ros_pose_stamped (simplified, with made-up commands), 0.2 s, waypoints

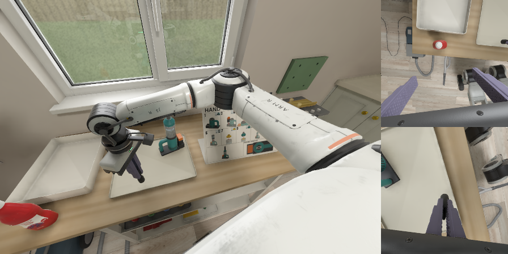R 433 23 767, 1 0 -100, -77 63 0, 8. L 397 340 1010, 0 0 -100, 0 -100 0, 128. Base. Head -28 43. Camera 143 -39 1211, 64 -35 -68, -48 -88 0
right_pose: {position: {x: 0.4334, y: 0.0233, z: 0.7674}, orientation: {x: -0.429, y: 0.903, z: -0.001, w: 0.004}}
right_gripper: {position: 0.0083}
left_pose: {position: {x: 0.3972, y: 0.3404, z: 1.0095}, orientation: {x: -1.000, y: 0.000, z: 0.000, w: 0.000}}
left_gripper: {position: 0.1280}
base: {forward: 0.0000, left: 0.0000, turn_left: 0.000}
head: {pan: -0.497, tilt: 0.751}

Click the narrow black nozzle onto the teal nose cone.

right_pose: {position: {x: 0.4430, y: 0.0090, z: 0.8107}, orientation: {x: -0.465, y: 0.885, z: -0.002, w: -0.002}}
right_gripper: {position: 0.0000}
left_pose: {position: {x: 0.3971, y: 0.3403, z: 1.0096}, orientation: {x: -1.000, y: 0.000, z: -0.001, w: 0.000}}
